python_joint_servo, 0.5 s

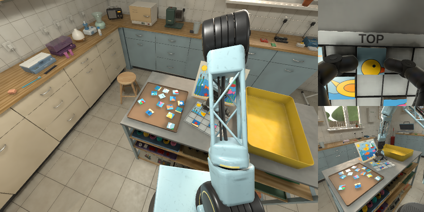R joints -16 43 -29 117 42 16 76, 673 -115 20, 17 -16 -97, -49 -87 6, 41, tips 0 -33 158, 30 116 164, 0 32 160, -30 114 166. Torso joints 578. Base. Camera 16 214 844, 62 8 -78, 14 -99 0
arm.servo_j([-0.280, 0.758, -0.498, 2.050, 0.731, 0.282, 1.318])
arm.gripper.move(0.041)
arm.move_thumb(0.000, -0.033, 0.158)
arm.move_index(0.030, 0.116, 0.164)
arm.move_middle(0.000, 0.032, 0.160)
arm.move_ring(-0.030, 0.114, 0.166)
torso.move(0.578)
base.move(0.000, 0.000, 0.000)

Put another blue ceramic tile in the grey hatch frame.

arm.servo_j([-0.276, 0.761, -0.492, 2.049, 0.734, 0.277, 1.315])
arm.gripper.move(0.045)
arm.move_thumb(0.000, -0.035, 0.158)
arm.move_middle(0.000, 0.033, 0.160)
